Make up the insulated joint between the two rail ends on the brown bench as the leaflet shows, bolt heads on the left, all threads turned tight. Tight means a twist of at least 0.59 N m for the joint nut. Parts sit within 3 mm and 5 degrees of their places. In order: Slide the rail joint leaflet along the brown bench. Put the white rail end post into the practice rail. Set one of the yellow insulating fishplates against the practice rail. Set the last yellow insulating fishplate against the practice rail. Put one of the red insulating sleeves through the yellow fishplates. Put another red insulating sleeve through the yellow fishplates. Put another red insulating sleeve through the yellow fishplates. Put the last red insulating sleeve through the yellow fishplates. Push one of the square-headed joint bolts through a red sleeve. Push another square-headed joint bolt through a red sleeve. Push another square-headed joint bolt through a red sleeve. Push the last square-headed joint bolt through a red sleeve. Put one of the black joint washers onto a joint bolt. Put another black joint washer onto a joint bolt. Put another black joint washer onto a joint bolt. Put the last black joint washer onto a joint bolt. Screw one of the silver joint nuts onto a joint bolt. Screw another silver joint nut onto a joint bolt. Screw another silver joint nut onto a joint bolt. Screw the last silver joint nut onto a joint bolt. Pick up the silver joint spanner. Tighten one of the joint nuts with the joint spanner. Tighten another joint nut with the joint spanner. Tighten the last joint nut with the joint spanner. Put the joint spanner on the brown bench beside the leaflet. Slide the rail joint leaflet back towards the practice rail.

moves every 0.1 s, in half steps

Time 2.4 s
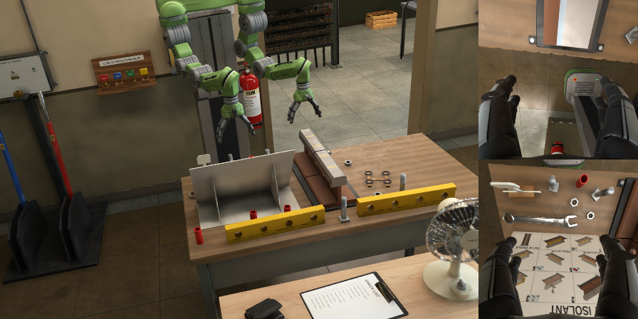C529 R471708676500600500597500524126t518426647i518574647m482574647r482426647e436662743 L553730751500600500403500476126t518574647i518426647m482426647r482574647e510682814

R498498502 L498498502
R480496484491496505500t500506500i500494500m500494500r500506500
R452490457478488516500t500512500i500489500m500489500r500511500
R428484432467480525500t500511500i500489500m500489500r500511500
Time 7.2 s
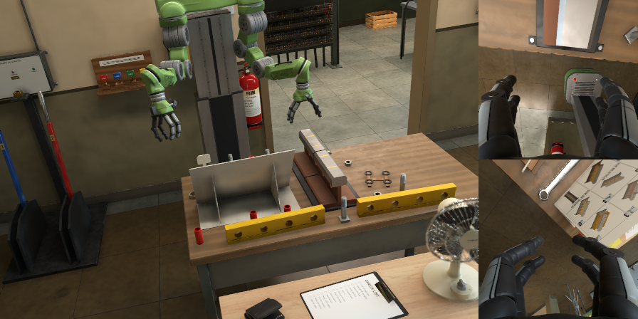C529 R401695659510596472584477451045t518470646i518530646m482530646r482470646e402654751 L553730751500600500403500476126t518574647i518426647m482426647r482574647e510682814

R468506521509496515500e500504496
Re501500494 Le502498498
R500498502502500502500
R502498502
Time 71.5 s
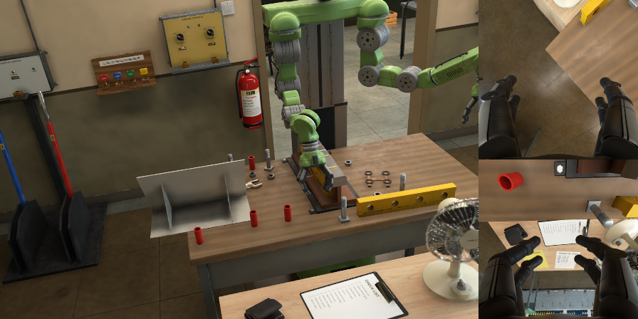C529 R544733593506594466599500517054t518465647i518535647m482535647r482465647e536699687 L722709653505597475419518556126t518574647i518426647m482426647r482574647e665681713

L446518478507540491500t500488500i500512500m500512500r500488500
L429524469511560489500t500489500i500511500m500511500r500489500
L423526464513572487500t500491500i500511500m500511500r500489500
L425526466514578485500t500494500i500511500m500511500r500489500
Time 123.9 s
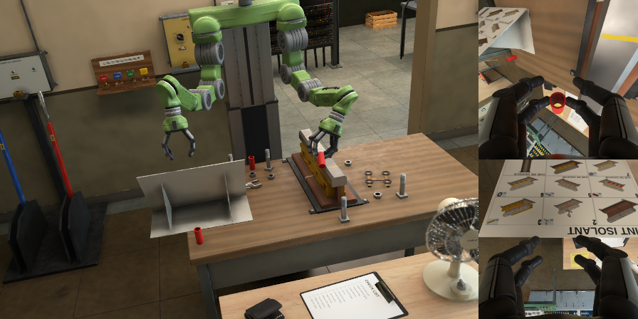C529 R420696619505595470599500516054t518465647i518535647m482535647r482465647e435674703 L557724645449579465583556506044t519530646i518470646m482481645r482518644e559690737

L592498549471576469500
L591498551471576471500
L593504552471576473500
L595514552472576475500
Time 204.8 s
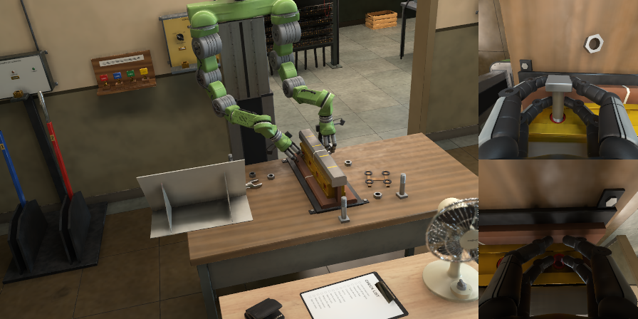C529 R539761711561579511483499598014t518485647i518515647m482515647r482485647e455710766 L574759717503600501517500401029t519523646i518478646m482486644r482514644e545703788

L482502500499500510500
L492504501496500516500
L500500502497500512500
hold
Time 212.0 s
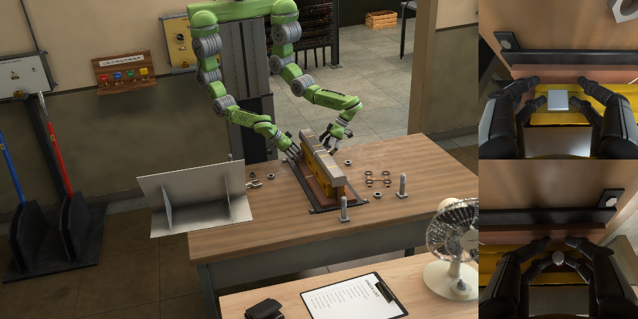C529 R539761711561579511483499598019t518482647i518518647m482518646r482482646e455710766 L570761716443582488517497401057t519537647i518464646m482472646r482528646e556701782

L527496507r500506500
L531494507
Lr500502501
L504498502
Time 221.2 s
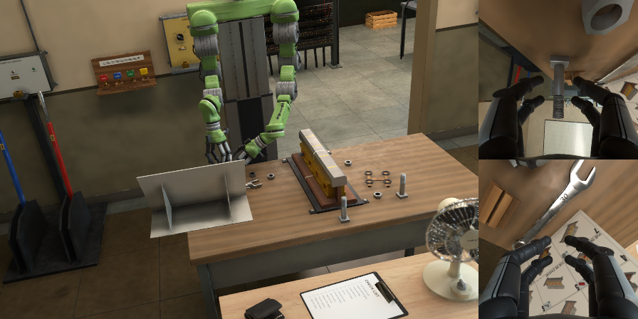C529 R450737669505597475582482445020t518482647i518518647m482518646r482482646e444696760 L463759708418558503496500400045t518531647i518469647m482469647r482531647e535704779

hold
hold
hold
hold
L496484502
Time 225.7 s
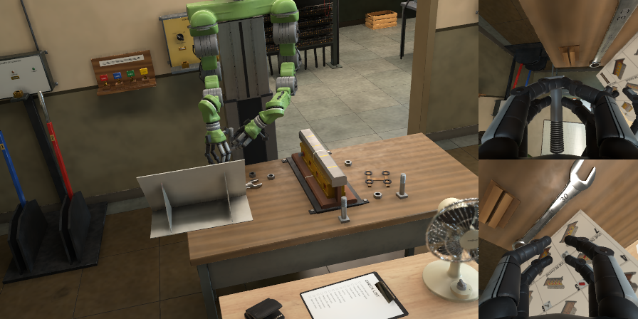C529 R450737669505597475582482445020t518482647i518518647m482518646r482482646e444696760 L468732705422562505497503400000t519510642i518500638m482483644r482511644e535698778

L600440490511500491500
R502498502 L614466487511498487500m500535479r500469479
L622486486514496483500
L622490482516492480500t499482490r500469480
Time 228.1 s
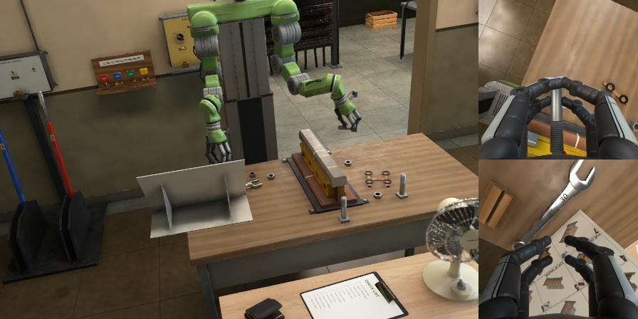C529 R450737669505597475582482445020t518482647i518518647m482518646r482482646e444695760 L606734719541589519548496413000t518510642i518500638m482483644r482511644e551696776

L509604535523508474500
L495606532519510476500
L491608527514510479500
L492608521510508483500
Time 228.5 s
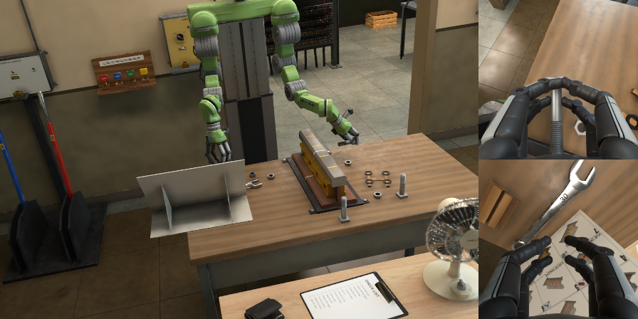C529 R450737669505597475582482445020t518482647i518518647m482518646r482482646e444695760 L606756725556579527543500410000t518510642i518500638m482483645r482511643e547706781

L495594514505504488500
L497572506
L498538502
L498514504
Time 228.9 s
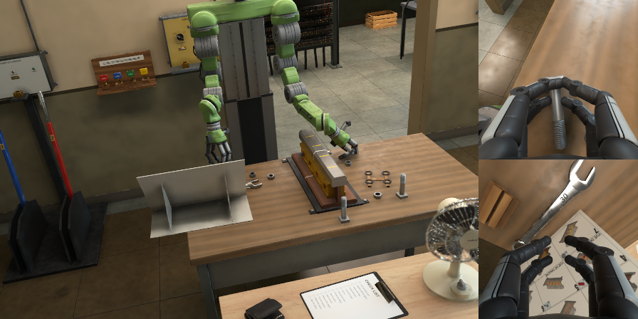C529 R450737669505597475582482445020t518482647i518518647m482518646r482482646e444695760 L606768726559576527543500409000t518510642i518500638m482483644r482511644e546709782

Lr500469480
hold
L500498502500500500500
hold
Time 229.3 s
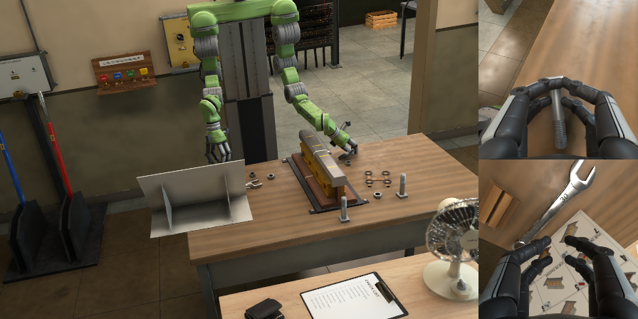C529 R450737669505597475582482445020t518482647i518518647m482518646r482482646e444695760 L606768726559576527542500409000t518510642i518500638m482483644r482511644e546709782

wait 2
L500498502500500500500
hold
Lt500483490i500515490
hold
Lt500485491i500513491m500532483r500471481
Lt500494496i500505496m500517493r500485492
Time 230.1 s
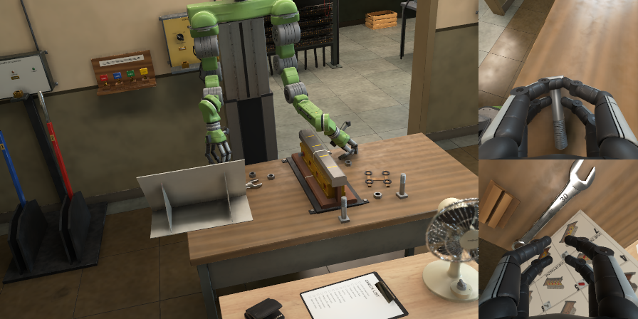C529 R450737669505597475582482445020t518482647i518518647m482518646r482482646e444695760 L606768726559576528542500409000t518510642i518500638m482483644r482511644e546709782

Lt500503500i500498500m500501500r500499500
Lt500504500i500496500m500499500r500501500
Lt500504500i500496501m500498500r500501500
Li500496501m500498500r500501499
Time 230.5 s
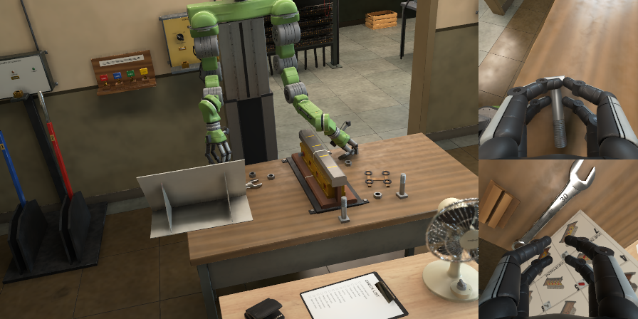C529 R450737669505597475582482445020t518482647i518518647m482518646r482482646e444695760 L606768726559576528542500409001t518514642i518497638m482481645r482514644e546709782

Lt500503501i500497501m500497500r500502500
Lt500511502i500483505m500490501r500512501
Lt500514503i500478507m500489501r500515502
Lt500512503i500479506m500492501
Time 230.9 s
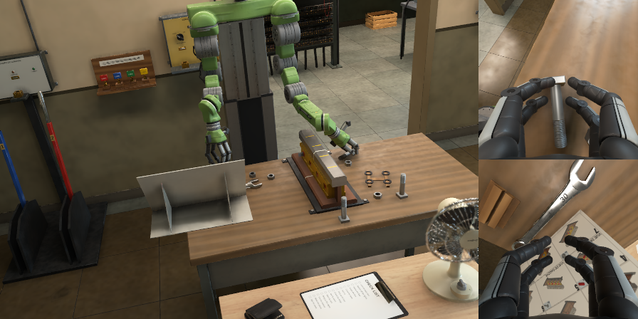C529 R450737669505597475582482445020t518482647i518518647m482518646r482482646e444695760 L606768726559576527542500409024t518524645i518484642m482473646r482523645e546709782

Li500485504m500496501r500507501
Lt500503501i500486504
Li500487503
Li500488503
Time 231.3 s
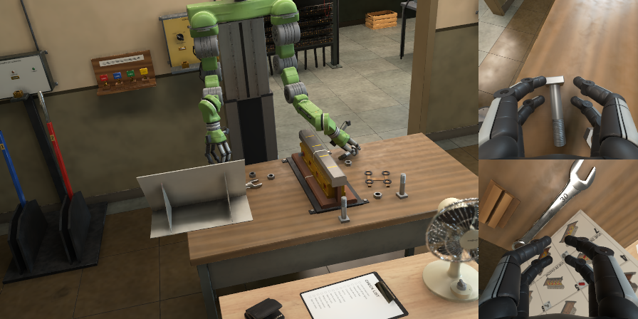C529 R450737669505597475582482445020t518482647i518518647m482518646r482482646e444695760 L606767725560575527542500409042t518531646i518472645m482469647r482530646e546709782

hold
Li500501500
Li500505499r500501500
hold
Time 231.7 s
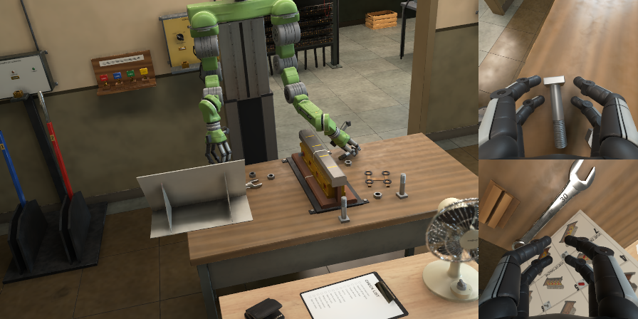C529 R450737669505597475582482445020t518482647i518518647m482518646r482482646e444695760 L606768726559576527542500409049t518531647i518466647m482469647r482530646e546709782

hold
L502500504492500515500
L505502507484500537500
L507504507477500550500
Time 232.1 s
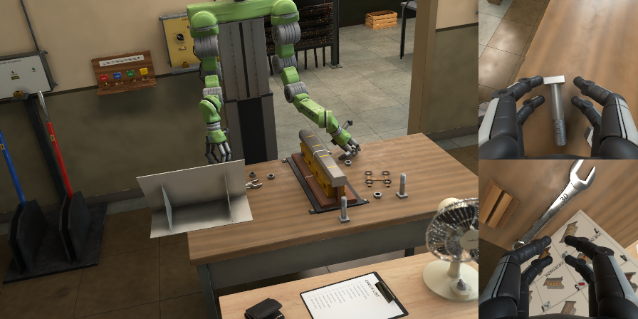C529 R450737669505597475582482445020t518482647i518518647m482518646r482482646e444695760 L606768726550583524542500409047t518531647i518468646m482469647r482531646e547709783

L509506507474500554500
L509508507474500554500
L510510505477500552500
L506508503482500536500
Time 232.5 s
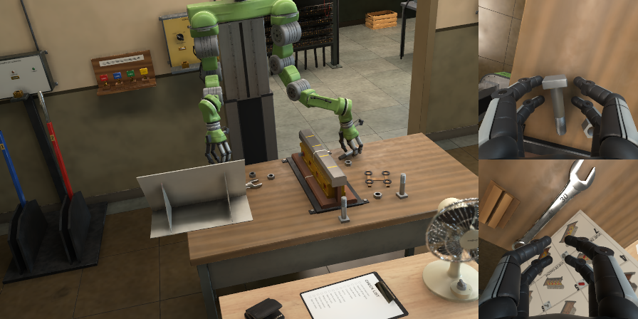C529 R450737669505597475582482445020t518482647i518518647m482518646r482482646e444695760 L607771727516598507542500409047t518531647i518468646m482469647r482531646e552707784

L502504502490500517500
L500500502
L500498502500500500500
Li500502500
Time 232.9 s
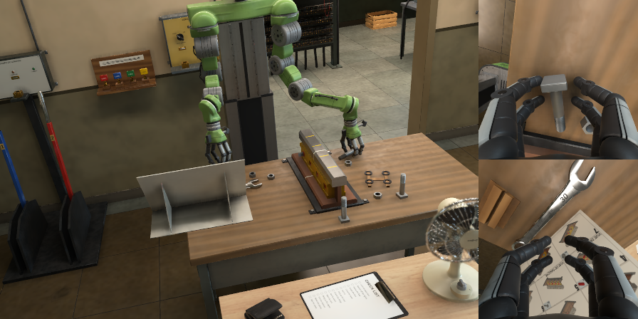C529 R450737669505597475582482445020t518482647i518518647m482518646r482482646e444695760 L607771727508600503542500409047t518531647i518468647m482469647r482531646e553706784

hold
hold
L498500504500486500500
L495500506500472502500i500502500
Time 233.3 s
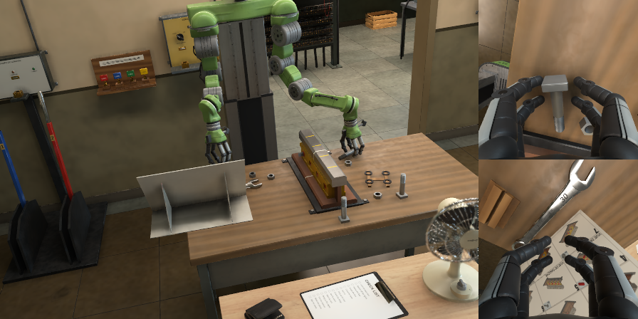C529 R450737669505597475582482445020t518482647i518518647m482518646r482482646e444695760 L607772727508600504548500412046t518531647i518469647m482469647r482531646e553706784

L495500506500478502500
L498498504500490500500i500499500
Li500499500
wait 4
L498498500
hold
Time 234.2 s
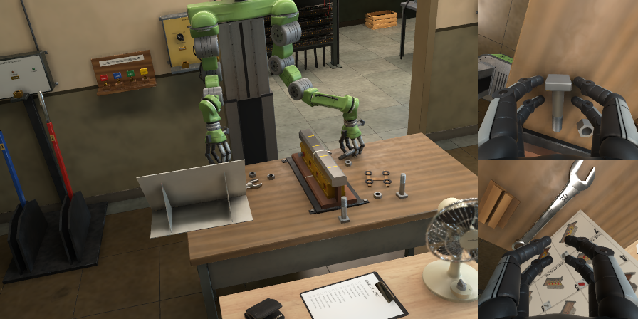C529 R450737669505597475582482445020t518482647i518518647m482518646r482482646e444695760 L607772727507600505554500416046t518531647i518469647m482469647r482531646e553706784

L498498502
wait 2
Lt500495500i500506500m500506500r500495500
Lt500489500i500511500m500511500r500490500
Lt500488500i500512500m500512500r500489500
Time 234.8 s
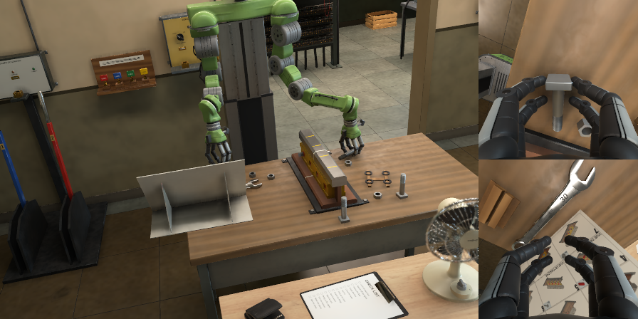C529 R450737669505597475582482445020t518482647i518518647m482518646r482482646e444695760 L607771727507600505554500416033t518525647i518475647m482476647r482524646e553706784

Lt500489500i500511500m500511500r500489500
Lt500493497i500511496m500508497r500493498
Lt500480490i500531485m500524487r500476488
Lt500467482i500546471m500538475r500464476
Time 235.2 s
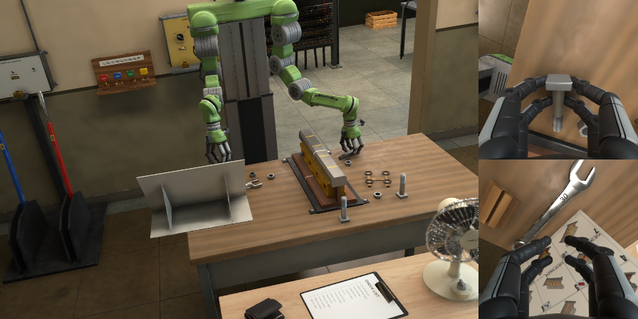C529 R450737669505597475582482445020t518482647i518518647m482518646r482482646e444695760 L606772727507600505554500416030t518523646i518478646m482486644r482515644e553706784

Lt500464480i500548469m500538474r500462475
Lm500537476r500464477
hold
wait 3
L500494500
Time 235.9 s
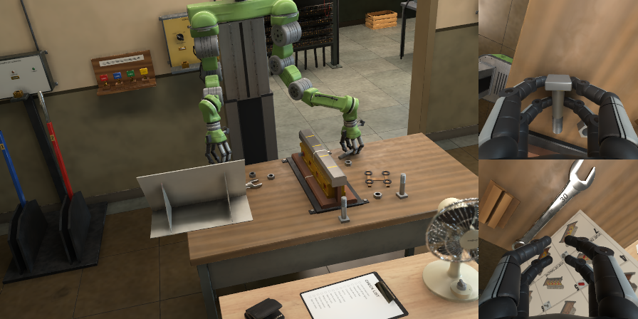C529 R450737669505597475582482445020t518482647i518518647m482518646r482482646e444695760 L607772727507600505554500416029t518522646i518478646m482486644r482514643e553706784

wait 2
L498496502
Li500548469m500536477r500465478
R504500502500498500500t500503500i500497500m500498500r500502500 L498494502
R527508507500486500500t500504499i500495499m500496499r500504499 L498484502
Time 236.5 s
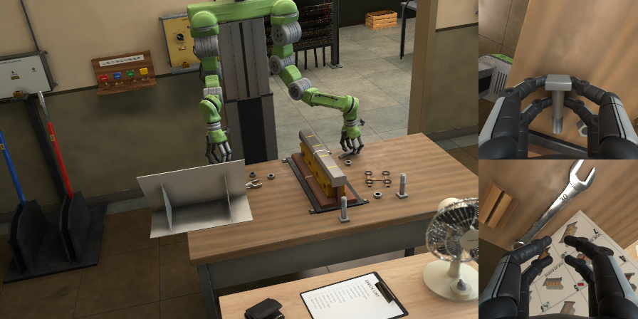C529 R451737669505597475582482446018t518483647i518517647m482518646r482483646e444695760 L607771727507600505554500416029t518522646i518478646m482486644r482514643e553706784

R557516512502470500500t500511496i500485494m500485495r500514495 L500474502
R583522518502448498500t500501500i500498500m500499500r500501500 L498462500
R597526520502430496500t500506498i500492497m500492497r500508497 L496452496
R598528520501422494500t500495502i500507503m500505503r500495503 L493448485500504502500
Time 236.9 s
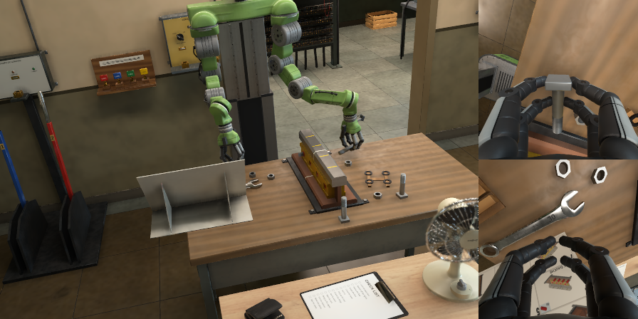C529 R469742673515597480597482482002t518490645i518508644m482509644r482491644e447696760 L606763727507600505554500416029t518522646i518478646m482486644r482514643e553704784

R593526517497418492500m500504502 L490450475500506502500
R587522515493418489500 L486462462500512502500
R581522514491420489500 L483470452500516504500i500548468m500536478
R577522516489420487500 L481480448499522506500
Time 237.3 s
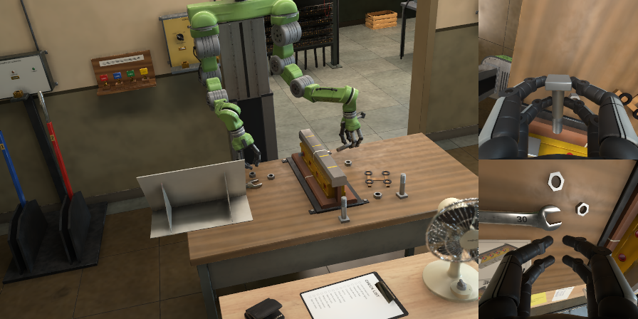C529 R487747676529595489590477538013t518485646i518515647m482514646r482486647e450698757 L603757718506600504546501411029t518522646i518478646m482486644r482514643e555701780

R577522516485420484500r500499500 L481482446497524506500
R577520516482422484500 L479486448497526506500
R579520516480424482500 L479484448497526506500
R581522516478424480500 L481484448495524506500
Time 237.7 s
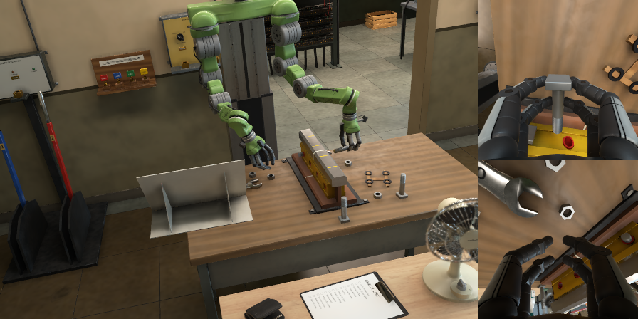C529 R504752679544590498553476581014t518485647i518515647m482514646r482485647e452701754 L600754707502600502529502404029t518522646i518478646m482486644r482514643e558698772

R583524516476426479500 L479486448495522506500
R589526517472428477500 L477492451498518504500m500535479r500465479
R597526518470430475500 L472498455498514502500
R604528521470436477500 L471510469
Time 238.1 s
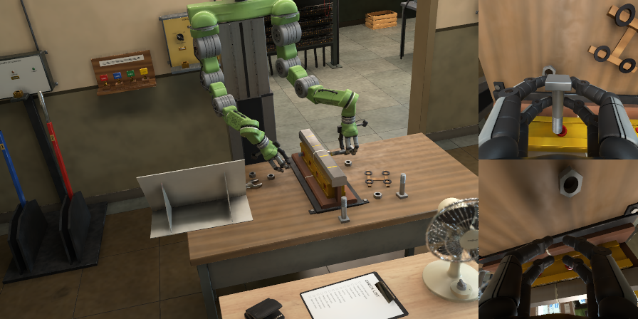C529 R524757682556583507503489599014t518485647i518515647m482514646r482485647e457703750 L595754696500600501517501401029t518522646i518478646m482486644r482514643e559696765

R606526521472448479500 L472518481
R591522519483470486500 L479518494
R567514515493488493500 L484512498
R535506510 L490504503
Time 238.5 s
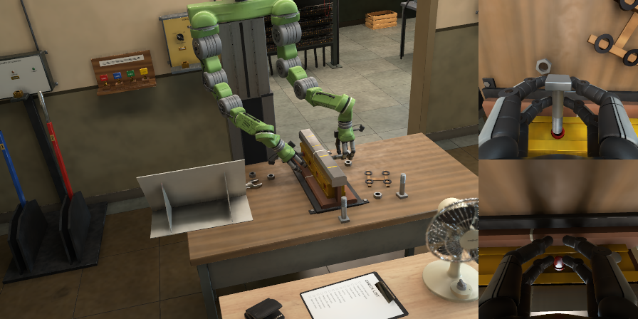C529 R541761686560579511482500598014t518485647i518515647m482514646r482485647e464703746 L591758695500600500517500401029t518522646i518477646m482486644r482514643e558698764

hold
R498498500 L496496502
hold
hold
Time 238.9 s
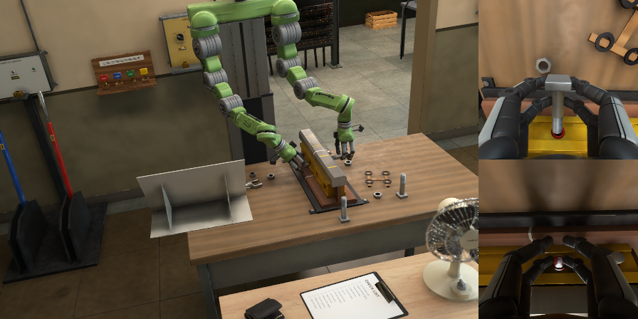C529 R542762686561579511483500599014t518485647i518515647m482514646r482485647e465703746 L591758695500600500517500401029t518522646i518477646m482486644r482514643e557698765

hold
hold
Lt500465480i500548467m500535480r500466480
R496498504 L498496504
R494498503 L498498504
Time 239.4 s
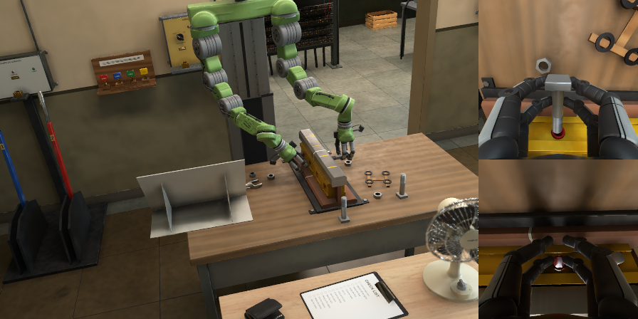C529 R542762686561579510483500599014t518485647i518515647m482514646r482485647e465703746 L591759695500600500517500402029t519522645i518477646m482486644r482514643e557698765

hold
hold
hold
R504496502 L490498499502502498500
R508496505 L482498494
